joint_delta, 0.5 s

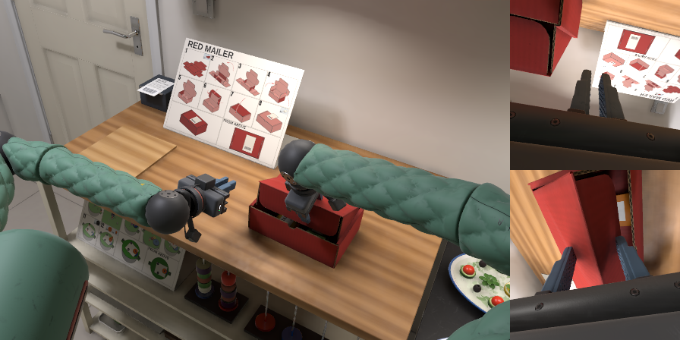R joints 129 34 -118 117 89 -66 -8, 739 -69 122, 45 -1 -89, -89 2 -45, 53. L joints 89 51 -84 140 19 -88 84, 690 132 133, 96 -5 -27, 6 100 2, 12. Torso joints 462. Base. Camera -3 -335 817, 69 39 -61, 52 -85 4

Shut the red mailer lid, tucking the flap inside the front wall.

R498502496513479504520499 L500502501500501502499500 B500500500
